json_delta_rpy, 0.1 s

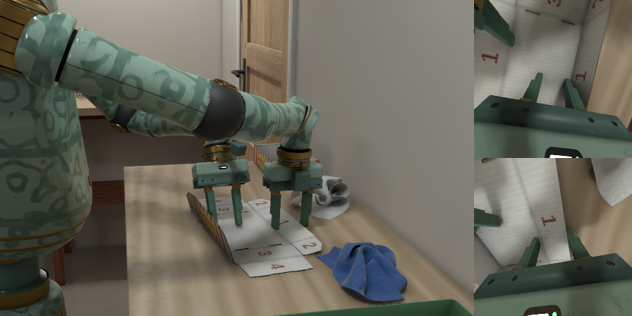R 537 -36 21, -4 -1 -100, 100 8 -4, 53. L 416 12 17, 3 -42 -90, -100 -6 0, 41. Base. Camera 144 -1097 443, 25 94 -25, 97 -25 1

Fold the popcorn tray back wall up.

{"right": {"position": {"x": -1.9, "y": -0.4, "z": 5.3}, "grip": 0.46}}
